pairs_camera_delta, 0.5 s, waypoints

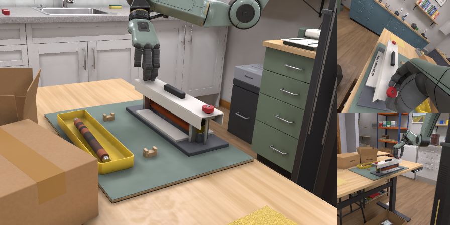R -65 -121 1122, -6 93 36, 25 36 -90, 26, tips 19 32 148, 30 78 150, 8 77 150, -13 48 80. Base. Camera 421, 5 -93 -36

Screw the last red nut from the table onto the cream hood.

position x=+0 y=-1 z=+0 rotation rx=-0.8 ry=+15.2 rz=+5.4 grip=-20 thumb thumb_x=+2 thumb_y=+17 thumb_z=-4 index index_x=-1 index_y=-10 index_z=-2 middle middle_x=-1 middle_y=-10 middle_z=-4 ring ring_x=+0 ring_y=+0 ring_z=-6 | base forward=+0 left=+0 turn_left=+0.0
